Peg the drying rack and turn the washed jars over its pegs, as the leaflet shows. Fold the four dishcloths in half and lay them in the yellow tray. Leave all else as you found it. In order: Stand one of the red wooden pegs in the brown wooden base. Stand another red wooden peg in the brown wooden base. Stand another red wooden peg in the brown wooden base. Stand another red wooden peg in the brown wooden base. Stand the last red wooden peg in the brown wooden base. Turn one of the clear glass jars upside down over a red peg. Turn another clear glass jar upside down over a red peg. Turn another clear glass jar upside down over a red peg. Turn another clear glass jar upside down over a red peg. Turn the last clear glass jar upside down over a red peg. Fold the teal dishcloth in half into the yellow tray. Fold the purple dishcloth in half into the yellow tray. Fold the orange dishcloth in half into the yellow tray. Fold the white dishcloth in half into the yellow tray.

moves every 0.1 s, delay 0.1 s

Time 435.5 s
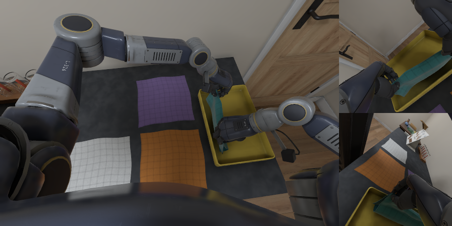C564 R547635287500600499400500498000t516545622i521557626m504555625r487550622l472552609e624574235 L547634336500600500400500498000t517455621i521442625m504440624r488445622l472444609e446563326 E506564

hold
hold
hold
R502500499 L501499500
R505500500 L503500500500499500500
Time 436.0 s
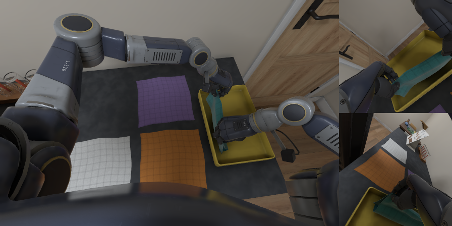C564 R547635287500600499400500498000t516545622i521557626m504555625r487550622l472552609e624574235 L547634336500600500400500498000t517455621i521442625m504440624r488445622l472444609e446563326 E506564

R508501500500499500500 L505500500500498500500
R510501500500497500500 L507500500500498500500
R512501501500497500500 L508501500500498500500
R513502501500498500500 L509502500500498500500
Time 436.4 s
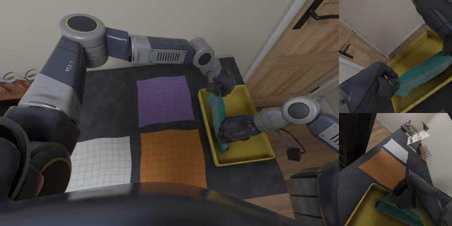C564 R551636287500600500400500496000t516545622i521557626m504555625r487550622l472552609e624574233 L549634337500600500400500496000t517455621i521442625m504440624r488445622l472444609e449563326 E506564

R512504500 L509504500
R511506500 L509505500
R509507500 L509507501e511504498
R508507500 L510508501
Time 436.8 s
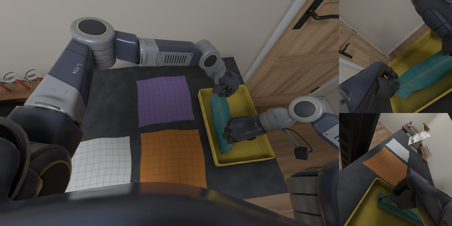C564 R557638288499600500400499494000t516545622i521557626m504555625r487550622l472552609e624574230 L554637337499600500400499494000t517455621i521442625m504440624r488445622l472444609e454565325 E506564

R508507500500501499500 L510508500501501499500
R508507500e500499498 L509508500
R507508501e501499499 L509508501
R508508501500501500500 L509508500500501500500
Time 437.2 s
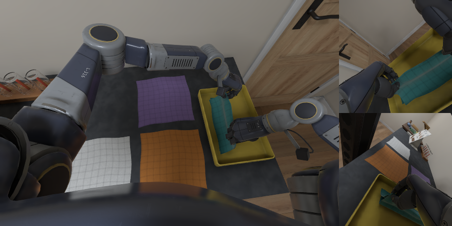C564 R561641288500600499400500495000t516545622i521557626m504555625r487550622l472552609e623575229 L558641338500600500400500495000t517455621i521442625m504440624r488445622l472444609e459568324 E506564

R508508500 L508509500
R508509500 L508509500
R507509500 L508508500
R507508500 L507508501
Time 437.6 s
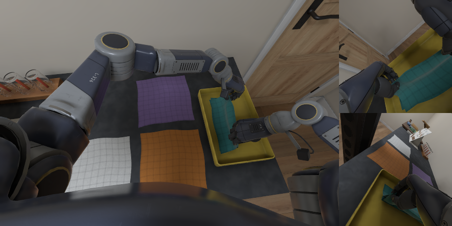C564 R565646289500600499400500496000t516545622i521557626m504555625r487550622l472552609e623576228 L563645339500600500400500496000t517455621i521442625m504440624r488445622l472444609e464571323 E506564

R507508500 L507509500
R508509500 L507509500
R507508500 L507507500
R506507500 L506507500
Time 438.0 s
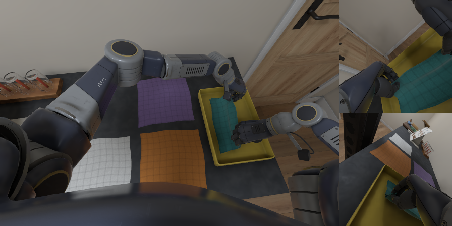C564 R569650290500600499400500496000t516545622i521557626m504555625r487550622l472552609e622578227 L567649339500600500400500496000t517455621i521442625m504440624r488445622l472444609e469575320 E506564

R504505500 L504505500
R503503500 L502503499
L500501499
R499500499
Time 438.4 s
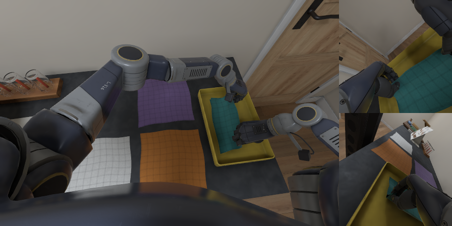C564 R571652290500600499400500496000t516545622i521557626m504555625r487550622l472552609e622579227 L569652339500600500400500496000t517455621i521442625m504440624r488445622l472444609e472577319 E506564

hold
L499499499
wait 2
R497496499 L496496499500499500500
R495493499500499500500 L493493499
